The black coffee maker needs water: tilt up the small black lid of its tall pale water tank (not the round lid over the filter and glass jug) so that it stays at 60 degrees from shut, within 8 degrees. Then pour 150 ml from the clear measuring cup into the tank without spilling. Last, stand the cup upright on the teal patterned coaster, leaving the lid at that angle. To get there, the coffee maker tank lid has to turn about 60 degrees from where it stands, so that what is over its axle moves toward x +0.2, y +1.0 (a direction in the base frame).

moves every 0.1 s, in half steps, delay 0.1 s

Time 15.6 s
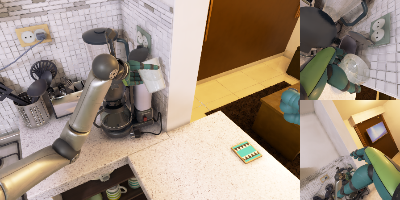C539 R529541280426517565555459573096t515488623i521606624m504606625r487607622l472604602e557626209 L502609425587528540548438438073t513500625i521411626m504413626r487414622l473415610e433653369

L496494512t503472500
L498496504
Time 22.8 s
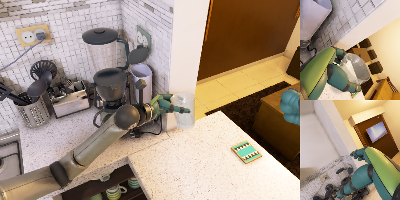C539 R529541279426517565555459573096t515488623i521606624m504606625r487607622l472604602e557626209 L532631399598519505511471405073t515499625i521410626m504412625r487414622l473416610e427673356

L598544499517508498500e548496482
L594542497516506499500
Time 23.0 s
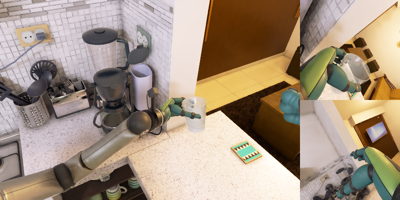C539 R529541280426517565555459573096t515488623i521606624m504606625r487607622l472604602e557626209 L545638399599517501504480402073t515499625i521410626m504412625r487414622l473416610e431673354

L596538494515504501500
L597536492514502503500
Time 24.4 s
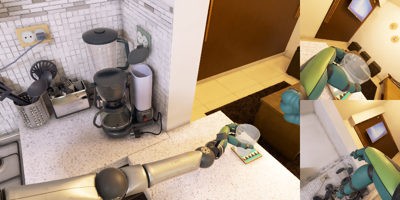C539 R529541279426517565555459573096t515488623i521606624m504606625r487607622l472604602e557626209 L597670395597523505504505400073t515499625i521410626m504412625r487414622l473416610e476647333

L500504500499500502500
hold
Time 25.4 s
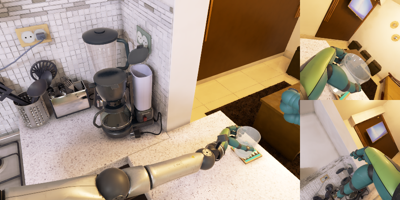C539 R529541279426517565555459573096t515488623i521606624m504606625r487607622l472604602e557626209 L597671394597524504503504400073t515499625i521410626m504412625r487414622l473416610e477646332

Lm500499500r500499500l500499500
Lt500501500i500499500m500498500r500498500l500498500
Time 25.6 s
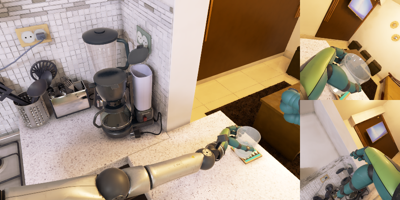C539 R529541279426517565555459573096t515488623i521606624m504606625r487607622l472604602e557626209 L597671394597524504503504400075t515500625i521409625m504411626r487413622l473416610e477646332

Lt499501500i500498500m500498500r500497500l500497500
Lt499503500i500496500m500496500r500496500l500496500
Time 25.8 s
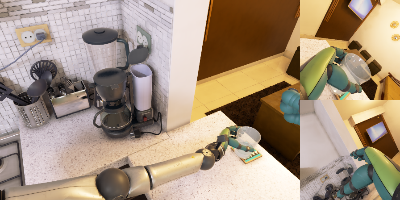C539 R529541279426517565555459573096t515488623i521606624m504606625r487607622l472604602e557626209 L597672394597524504503504400078t516502625i521408625m504410626r487412622l472415610e477646332

L500498500t499508499i500490500m500488500r500488500l500489496
Lr500487500l500488495
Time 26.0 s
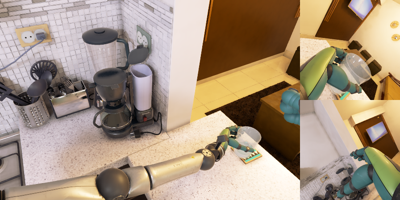C539 R529541279426517565555459573096t515488623i521606624m504606625r487607622l472604602e557626209 L597672394597524504504504400081t515503625i521406625m504408626r487410622l472412609e477646332

Lt500504499l500489495
Lt501500500l499493497
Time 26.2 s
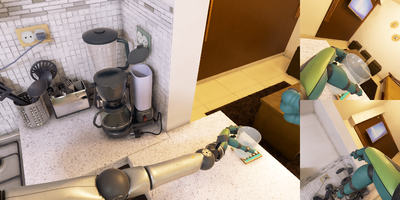C539 R529541279426517565555459573096t515488623i521606624m504606625r487607622l472604602e557626209 L597672394597524504504504400095t515509624i521398625m504400626r487401622l473406608e477646332

L498500495500502500500t500499500l499495498
L487498500
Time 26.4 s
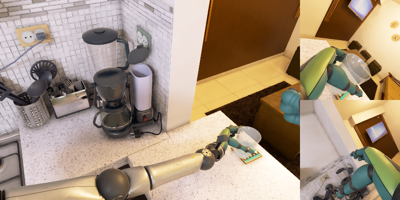C539 R529541279426517565555459573096t515488623i521606624m504606625r487607622l472604602e557626209 L597672394597524504504504400096t515509624i521398625m504398626r487397622l473401605e477646332

L481496510498500504500
L487496511496500512500
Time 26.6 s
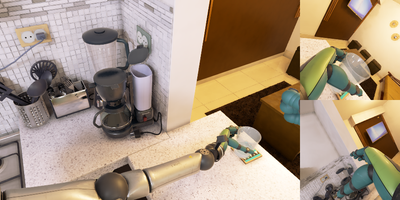C539 R529541279426517565555459573096t515488623i521606624m504606625r487607622l472604602e557626209 L596672394597524503503504400096t515508624i521398625m504398626r487397622l472400605e476651330

L496496503494502515500
L501498498496502512500
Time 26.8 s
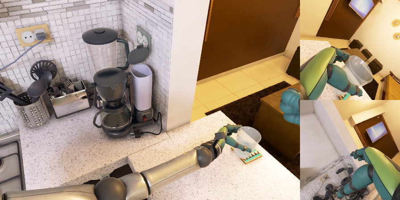C539 R529541280426517565555459573096t515488623i521606624m504606625r487607622l472604602e557626209 L594671395596528503503502400096t515508624i521398625m504398626r487397622l472400605e475653329

L500500500499502506500
hold
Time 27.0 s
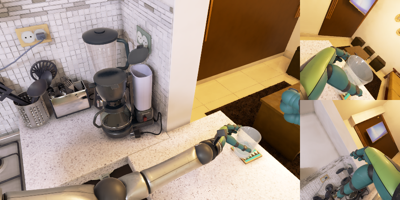C539 R529541279426517565555459573096t515488623i521606624m504606625r487607622l472604602e557626209 L594671395595532502502500400096t515508624i521398625m504398626r487397622l472400605e475653329

hold
L497500496
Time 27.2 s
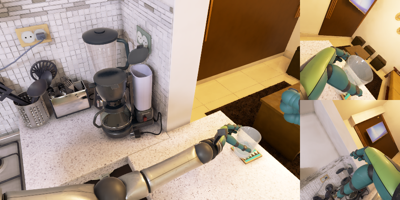C539 R529541279426517565555459573096t515488623i521606624m504606625r487607622l472604602e557626209 L594671395594533501501500400096t515508624i521398625m504398626r487397622l472400605e475653329

L496500495t500496501i500501500m500502500r500502500l500503501
L497502496t500493501i500503500m500504500r500504500l500504502
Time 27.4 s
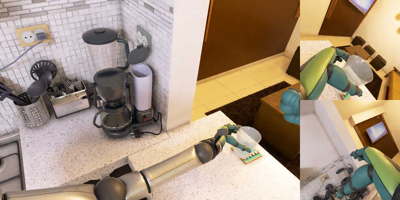C539 R529541279426517565555459573096t515488623i521606624m504606625r487607622l472604602e557626209 L594671395594533501501500400096t515508624i521398625m504398626r487397622l472400605e475654329

Lt500494500i500504500m500504500l500505502
Lt500496500i500504500m500504500r500504500l500505502
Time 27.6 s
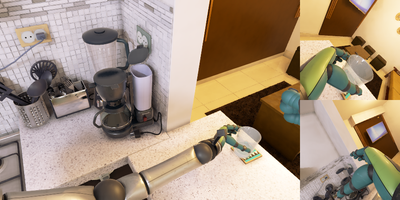C539 R529541279426517565555459573096t515488623i521606624m504606625r487607622l472604602e557626209 L594671394594533501501500400091t515505625i521400626m504399626r487399622l473404607e474655328

Lt500497500i500504500m500504500r500504500l500503501
Lt500496500i500504500m500504500r500504500l500504502
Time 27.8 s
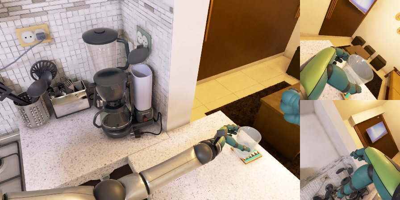C539 R529541279426517565555459573096t515488623i521606624m504606625r487607622l472604602e557626209 L594671394594533501501500400085t515501625i521402626m504402626r487402622l472406607e474655328

Lt500496500i500504500m500505500r500504500l500508501
Lt500496500i500504500m500505500r500504500
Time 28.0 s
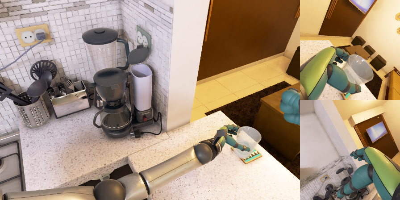C539 R529541279426517565555459573096t515488623i521606624m504606625r487607622l472604602e557626209 L594671394594533501501500400080t515500625i521405626m504404626r487404622l472408608e474655328

Lt500496500i500504500m500505500r500504500l500505500
Lt500501500i500504500m500505500r500504500l500505500
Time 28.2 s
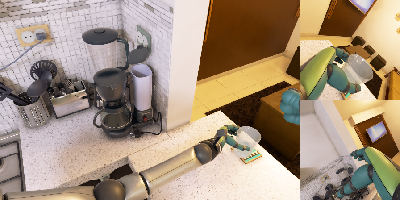C539 R529541279426517565555459573096t515488623i521606624m504606625r487607622l472604602e557626209 L594671394594533501501500400075t515498625i521407626m504408625r487407622l473415609e474655328

Li500499500m500505500r500504500l500505500
Lt500499500i500499500m500500499r500505500l500501500
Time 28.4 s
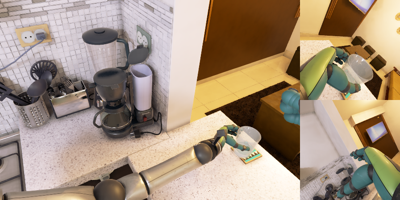C539 R529541279426517565555459573096t515488623i521606624m504606625r487607622l472604602e557626209 L594671394594533501501500400074t515498624i521409625m504410626r487409622l472417609e474655328

Lt500490500i500503500m500500499l500493500
Lt501483500i500508500m500501500
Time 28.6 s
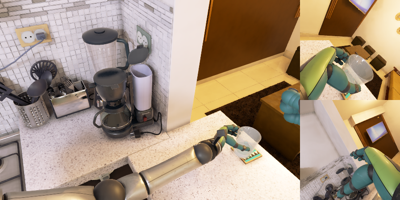C539 R529541279426517565555459573096t515488623i521606624m504606625r487607622l472604602e557626209 L594671394594533501501500400074t515499624i521408626m504412626r487411622l472420609e474655328

L500498500t501481500i500510500m500505500
L503494499t501483500
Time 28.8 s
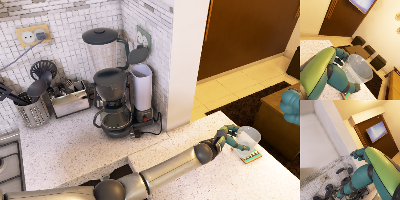C539 R529541279426517565555459573096t515488623i521606624m504606625r487607622l472604602e557626209 L594671394594533501501500400072t515496624i521408625m504410625r487414622l472415609e474655328

L508492502t501483499i500512500m500508499r500502500l500501500e502484513
L513494505e509466521
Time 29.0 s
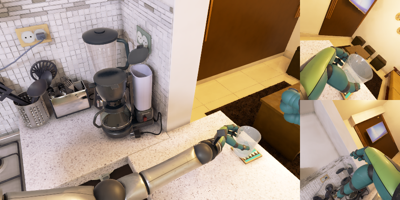C539 R529541279426517565555459573096t515488623i521606624m504606625r487607622l472604602e557626209 L594671394594533501501500400071t514495625i521408625m504410625r487414622l472412609e475654328

L516498508m500507500l500501500
L514504503
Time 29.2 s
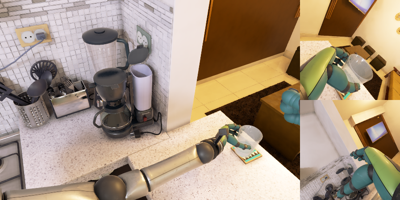C539 R529541279426517565555459573096t515488623i521606624m504606625r487607622l472604602e557626209 L595671395594533501501501400070t514495624i521409625m504411625r487415622l472413609e475651331

L508506502
hold
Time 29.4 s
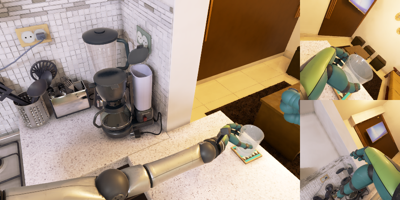C539 R529541279426517565555459573096t515488623i521606624m504606625r487607622l472604602e557626209 L597671395594533501501501400070t514495624i521409625m504411625r487416622l472414609e477646332

hold
hold
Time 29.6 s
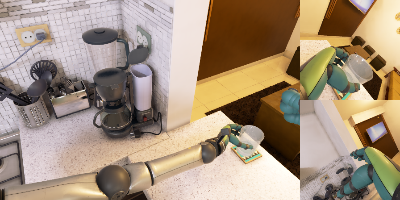C539 R529541280426517565555459573096t515488623i521606624m504606625r487607622l472604602e557626209 L597671396594533501501501400070t514496624i521409625m504411625r487416622l472414609e478643333

hold
Lt501491500i500505500m500503500
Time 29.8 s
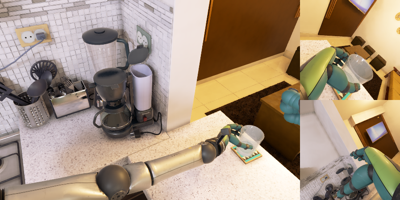C539 R529541279426517565555459573096t515488623i521606624m504606625r487607622l472604602e557626209 L597671396594533501501501400070t514496624i521409625m504411625r487416622l472414609e478643333

Lt499500500i500501500m500501500
Lt500501500i500499500m500499500r500499500l500499500
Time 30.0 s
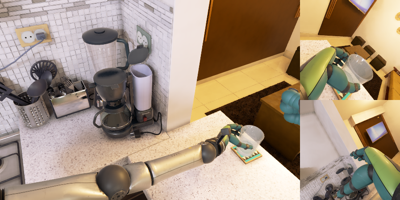C539 R529541279426517565555459573096t515488623i521606624m504606625r487607622l472604602e557626209 L597671396594533501501501400071t514496624i521409625m504411625r487416622l472414609e478643333

Lt500501500i500498500m500498500r500498500
Lt500501500i500497500m500497500r500497500l501500500
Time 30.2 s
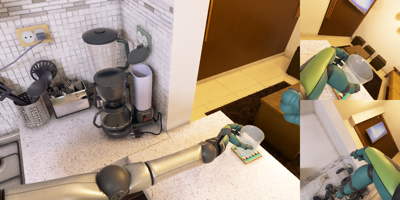C539 R529541279426517565555459573096t515488623i521606624m504606625r487607622l472604602e557626209 L597671396594533501501501400073t514498624i521409625m504411625r487416622l472414609e478643333

Lt500502500i500497500m500497500r500496500l501499500
Lt501507500i500494500m500493500r500488500l500492498
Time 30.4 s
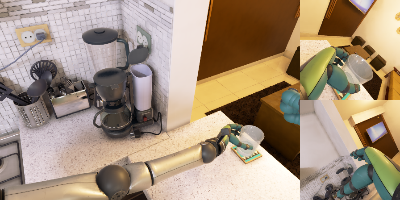C539 R529541279426517565555459573096t515488623i521606624m504606625r487607622l472604602e557626209 L597671396594533501501501400075t514498624i521407625m504409625r487415622l472413609e478643333

L500502500t501506500i500496500r500489500l500491497
Ll499492497
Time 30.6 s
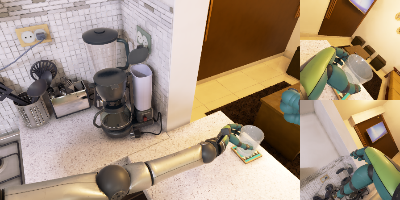C539 R529541279426517565555459573096t515488623i521606624m504606625r487607622l472604602e557626209 L597671396594533501501501400078t514499624i521405625m504407625r487412622l473412609e478643333

Ll500496498
L496498498t500504500i500496500m500495500r500495500l499493497
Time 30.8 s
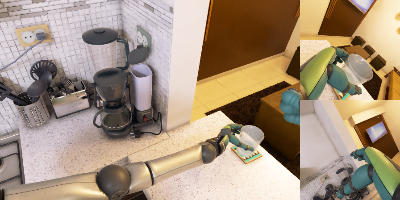C539 R529541279426517565555459573096t515488623i521606624m504606625r487607622l472604602e557626209 L597671395594533501501500400088t515504624i521402625m504402625r487402622l473406607e478643333

L484496501t500508499i500493499m500491500r500492500l500493496
L469494504i500494499r500492500l499493496e463580492
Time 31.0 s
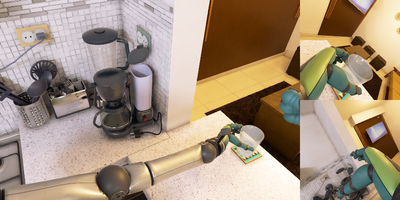C539 R529541279426517565555459573096t515488623i521606624m504606625r487607622l472604602e557626209 L597671395594533501501501400090t515506624i521400625m504401625r487401622l473403606e477645332

L448488504500498500500m500496500l499495497e442590508
L432480500e424590524
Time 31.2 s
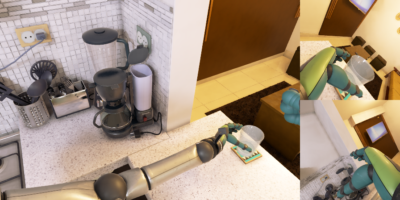C539 R529541279426517565555459573096t515488623i521606624m504606625r487607622l472604602e557626209 L594670396594533501501500400096t515511623i521395624m504394625r487395622l473400605e474653331

L423472496l499496498e413578536
L419462496499502497500e413560540
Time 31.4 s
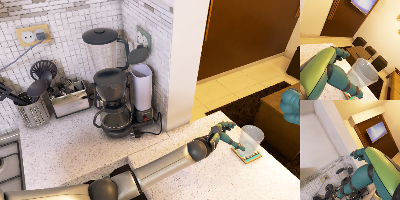C539 R529541279426517565555459573096t515488623i521606624m504606625r487607622l472604602e557626209 L586669396594533502502500400096t515512623i521394624m504394625r487393622l472399604e466664333

L418454498e413538554
L421448499e419516564
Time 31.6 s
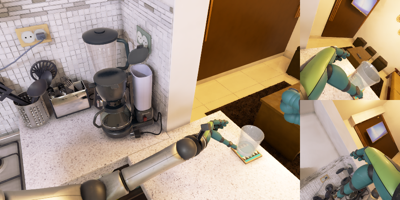C539 R529541279426517565555459573096t515488623i521606624m504606625r487607622l472604602e557626209 L577665395594533502502500400096t515512623i521394624m504393625r487393622l472397603e456671337

L434450501e438506549
L452456502e465508520
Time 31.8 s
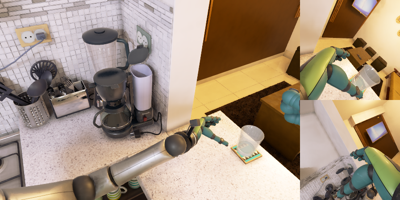C539 R529541279426517565555459573096t515488623i521606624m504606625r487607622l472604602e557626209 L568659395594533502502500400096t515512623i521394624m504393625r487393622l472396602e447673344

L465464502e480506508
L478476504
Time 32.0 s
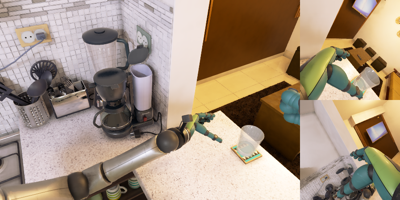C539 R529541279426517565555459573096t515488623i521606624m504606625r487607622l472604602e557626209 L563655395594533501501500400096t515512623i521394624m504393625r487393622l472396602e443674346

L489490503
hold
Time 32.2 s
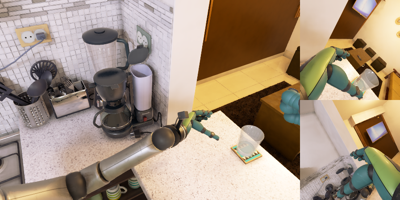C539 R528541279426517565555459573096t515488623i521606624m504606625r487607622l472604602e557626209 L560652395595533501501500400096t515512623i521394624m504393625r487393622l472396602e442674347

hold
hold
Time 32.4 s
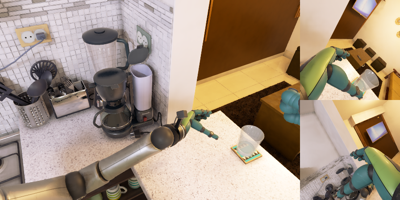C539 R529541279426517565555459573096t515488623i521606624m504606625r487607622l472604602e557626209 L560652395595533501501500400096t515512623i521394624m504393625r487393622l472396602e441674347

hold
hold
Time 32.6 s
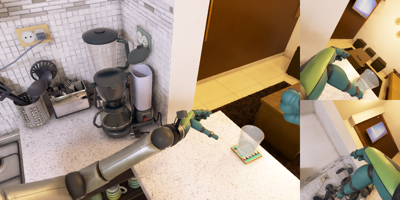C539 R529541279426517565555459573096t515488623i521606624m504606625r487607622l472604602e557626209 L560652395595532501501500400096t515512623i521394624m504393625r487393622l472396602e441674347

hold
hold
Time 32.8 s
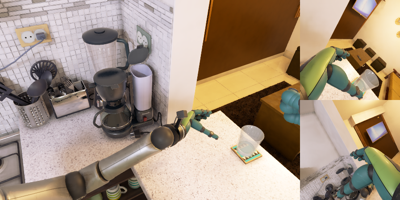C539 R529541279426517565555459573096t515488623i521606624m504606625r487607622l472604602e557626209 L560652395595532501501500400096t515512623i521394624m504393625r487393622l472396602e441674347

hold
hold
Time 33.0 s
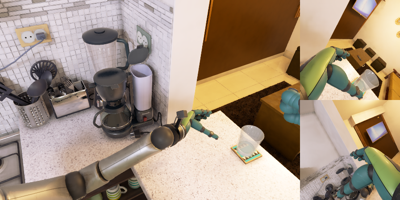C539 R529541279426517565555459573096t515488623i521606624m504606625r487607622l472604602e557626209 L560652395595532501501500400096t515512623i521394624m504393625r487393622l472396602e441674347

hold
hold
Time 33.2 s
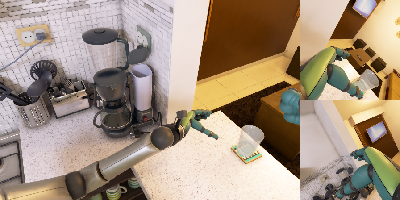C539 R529541279426517565555459573096t515488623i521606624m504606625r487607622l472604602e557626209 L560652395595532501501500400096t515512623i521394624m504393625r487393622l472396602e441674347

hold
hold
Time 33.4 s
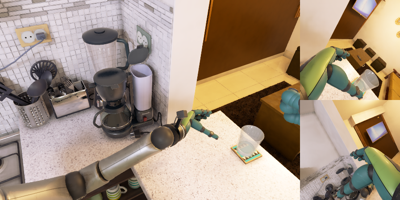C539 R529541279426517565555459573096t515488623i521606624m504606625r487607622l472604602e557626209 L560652395595532501501500400096t515512623i521394624m504393625r487393622l472396602e441674347

hold
hold
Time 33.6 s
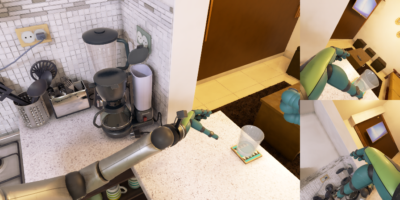C539 R529541279426517565555459573096t515488623i521606624m504606625r487607622l472604602e557626209 L560652395595532501501500400096t515512623i521394624m504393625r487393622l472396602e441674347

hold
hold
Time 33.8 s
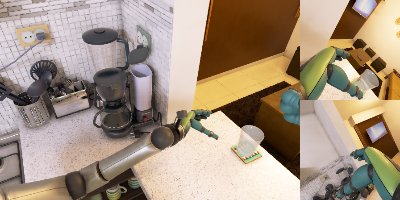C539 R529541279426517565555459573096t515488623i521606624m504606625r487607622l472604602e557626209 L560652395595532501501500400096t515512623i521394624m504393625r487393622l472396602e441674347

hold
hold
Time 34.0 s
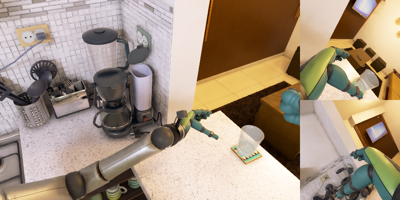C539 R529541279426517565555459573096t515488623i521606624m504606625r487607622l472604602e557626209 L560652395595532501501500400096t515512623i521394624m504393625r487393622l472396602e441674347

hold
hold
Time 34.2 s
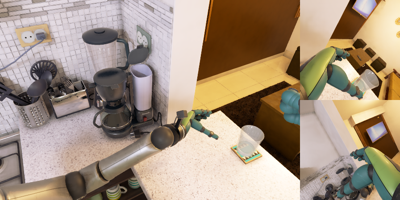C539 R529541279426517565555459573096t515488623i521606624m504606625r487607622l472604602e557626209 L560652395595532501501500400096t515512623i521394624m504393625r487393622l472396602e441674347

hold
hold
